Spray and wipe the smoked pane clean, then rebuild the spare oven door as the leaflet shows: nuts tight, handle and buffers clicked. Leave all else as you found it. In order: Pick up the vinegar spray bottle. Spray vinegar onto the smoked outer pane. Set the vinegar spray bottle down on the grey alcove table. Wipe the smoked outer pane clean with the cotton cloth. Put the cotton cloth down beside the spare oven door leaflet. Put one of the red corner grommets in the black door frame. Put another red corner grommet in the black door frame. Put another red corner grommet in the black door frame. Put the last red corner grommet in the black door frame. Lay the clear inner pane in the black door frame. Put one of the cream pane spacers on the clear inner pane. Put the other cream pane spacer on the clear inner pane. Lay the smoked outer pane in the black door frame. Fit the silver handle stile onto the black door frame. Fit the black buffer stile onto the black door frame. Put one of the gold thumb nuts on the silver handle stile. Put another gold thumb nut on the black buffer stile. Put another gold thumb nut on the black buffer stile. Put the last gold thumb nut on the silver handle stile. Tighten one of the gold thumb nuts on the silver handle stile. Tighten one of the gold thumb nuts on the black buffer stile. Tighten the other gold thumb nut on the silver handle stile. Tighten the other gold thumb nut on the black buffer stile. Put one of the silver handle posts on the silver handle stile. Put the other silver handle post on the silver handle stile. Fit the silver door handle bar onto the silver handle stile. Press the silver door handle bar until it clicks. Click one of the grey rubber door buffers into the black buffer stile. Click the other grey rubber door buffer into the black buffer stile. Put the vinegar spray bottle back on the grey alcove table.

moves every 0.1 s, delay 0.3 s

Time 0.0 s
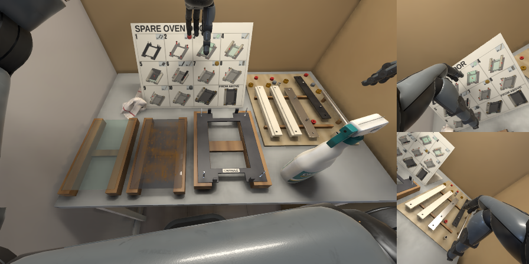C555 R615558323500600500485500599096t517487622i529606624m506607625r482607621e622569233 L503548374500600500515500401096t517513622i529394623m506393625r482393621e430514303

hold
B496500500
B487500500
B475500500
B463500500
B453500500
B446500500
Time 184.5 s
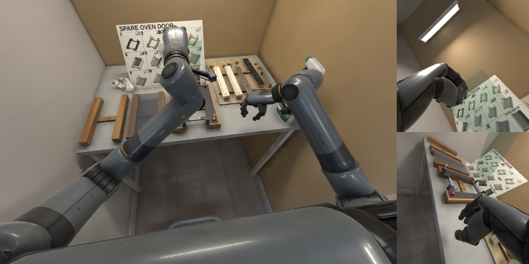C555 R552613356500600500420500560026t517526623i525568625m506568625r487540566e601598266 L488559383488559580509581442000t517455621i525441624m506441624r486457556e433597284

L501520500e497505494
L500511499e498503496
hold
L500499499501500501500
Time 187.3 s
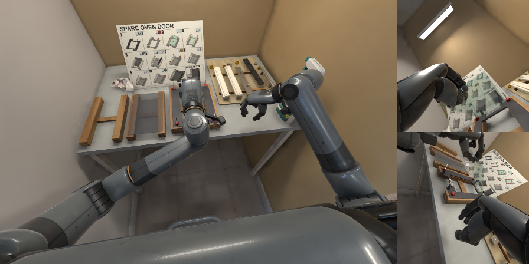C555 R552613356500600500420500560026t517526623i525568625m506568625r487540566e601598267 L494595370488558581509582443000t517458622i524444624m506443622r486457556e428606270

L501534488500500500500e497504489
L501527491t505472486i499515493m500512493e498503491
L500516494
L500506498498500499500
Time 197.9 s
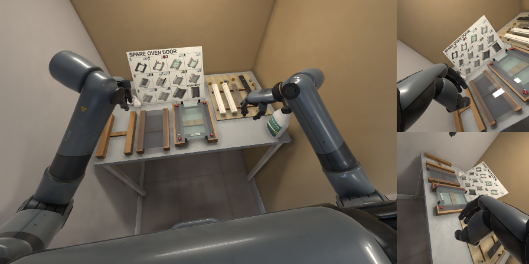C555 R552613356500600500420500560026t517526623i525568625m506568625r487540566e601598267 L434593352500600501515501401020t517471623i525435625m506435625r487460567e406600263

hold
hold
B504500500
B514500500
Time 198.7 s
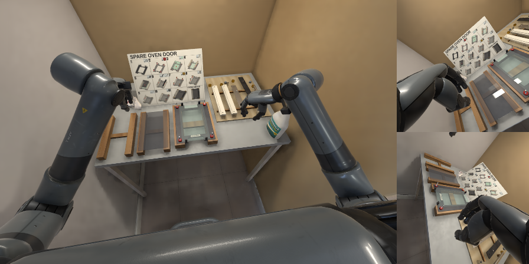C554 R552612356500600500420500560026t517526623i525568625m506568625r487540566e601598271 L434593353500600502515502401020t517471623i525435625m506435625r487460567e406600267

B560500500
B559500499
B555500499
B548500500
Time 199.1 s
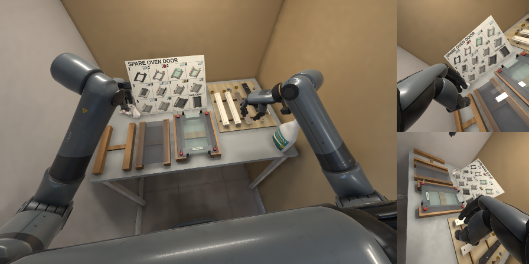C555 R552613356500600500420500560026t517526623i525568625m506568625r487540566e601598270 L434593352500600501515501401020t517471623i525435625m506435625r487460567e406600266

B537500500
B524500500
B511500500
hold
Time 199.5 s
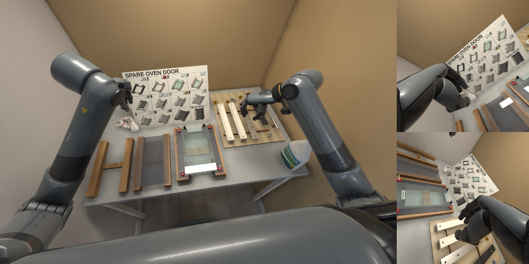C555 R552613355500600499420500560026t517526623i525568625m506568625r487540566e601598267 L434594352500600501515500401020t517471623i525435625m506435625r487460567e406600264

hold
hold
hold
hold
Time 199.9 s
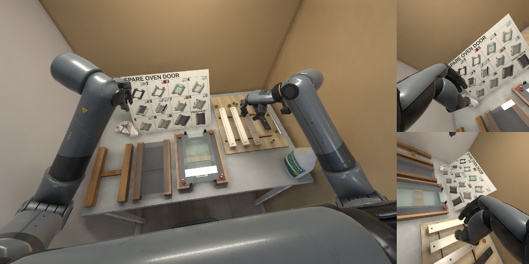C555 R552613356500600499420500560026t517526623i525568625m506568625r487540566e601598267 L434593352500600501515501401020t517471623i525435625m506435625r487460567e406600263

hold
hold
hold
Rt500496501i500505501m500502500r500500501
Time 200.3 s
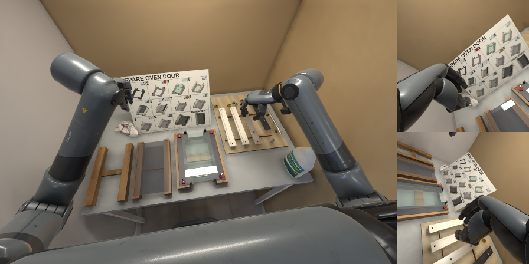C555 R552613356500600499420500560026t517526623i525568625m506568625r487540566e601598266 L435593352500600501515501401020t517471623i525435625m506435625r487460567e406600263

Rt499486502i502517502m500511501r500499512
Rt500472501i502526501m500525502r500510538
Rt500467498i503531498m500530501r498538552
Rt500475496i502522496m500523499r495564540
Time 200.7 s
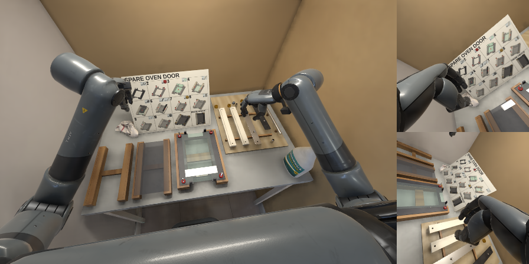C555 R552613356500600500420500560029t517524624i526571626m506569625r487540567e601598267 L434593352500600501515501401020t517471623i525435625m506435625r487460567e406600263

Rm500517497r495557517
Rm500509498r498527502
Rr499511498
hold
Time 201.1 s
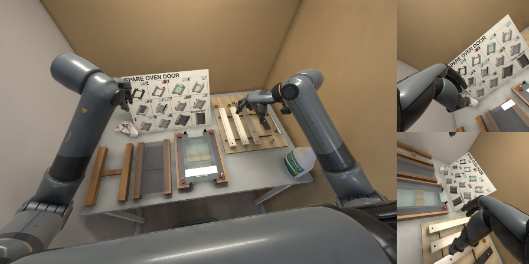C555 R552613356500600500420500560096t517490623i529604624m506600626r484586623e601598267 L434593352500600501515501401020t517471623i525435625m506435625r487460567e406600263

hold
hold
R496510506500492500500t500512502i499490502m500495500r500495500
R491521513500482500500t500518502i498484502m500489500r501489500
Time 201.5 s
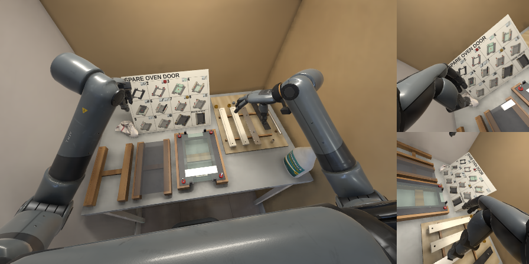C555 R552613356500600500420500560096t516488622i529606623m506607625r482606621e601598267 L434593352500600501515501401020t517471623i525435625m506435625r487460567e406600263

R486534522500471500500t500517502i499485501m500488500r501489500
R482545529500463500500t500513500i499489500m500488500r501489500
R478548534500462501500t500512500i499490500m500488500r501489500
R478544534501465501500t500506500i499489500m500488500r501489500
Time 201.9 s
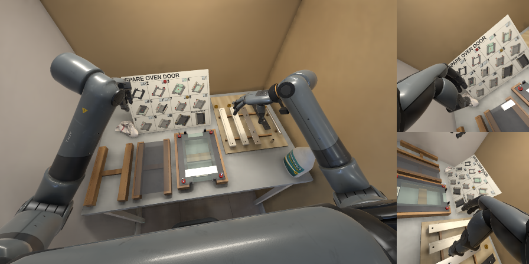C555 R549619360500600500410500543079t516500624i528594625m506599625r483598621e599597275 L434593352500600501515501401020t517471623i525435625m506435625r487460567e406600264

R481531528501476500500t500507500i499491500m500488500r501489500
R486518520501488500500i500496500m500494500r501490500
R493508510501495500500t500503500i500497500m500495500r500495500
Rt500498500i500499500m500499500r500497500
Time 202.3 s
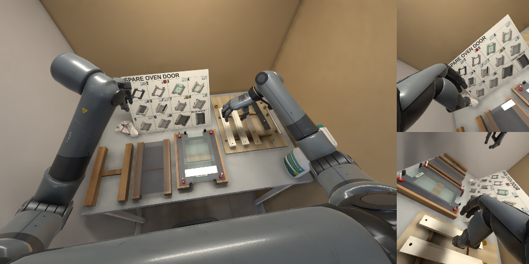C555 R540639373499600499400499490053t516512624i527580625m506584625r484585621e585592296 L434593352500600501515501401020t517471623i525435625m506435625r487460567e406600263

Rt501502500i500496500m500498500
Rt500501500i500499500m500498500
Rt500503500i500498500
Rt500501500i500501500
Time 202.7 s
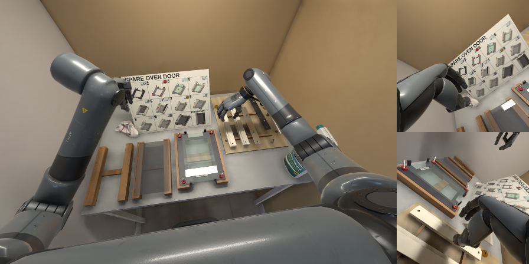C555 R537642378500600500401500483046t516515624i526577625m506579625r485578621e582590301 L434593352500600501515501401020t517471623i525435625m506435625r487460567e406600263

R500501500
R501508500
R500517500500501499500
R500525500
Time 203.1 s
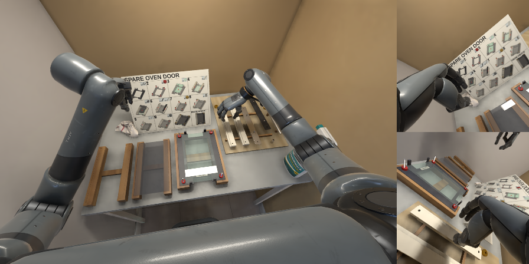C555 R537642378500600500401500483042t517517624i526575625m506577625r485577621e582590300 L435593352500600501515501401020t517471623i525435625m506435625r487460567e406600263

R499529500500501500500
R499526500
R500519500
R500514500
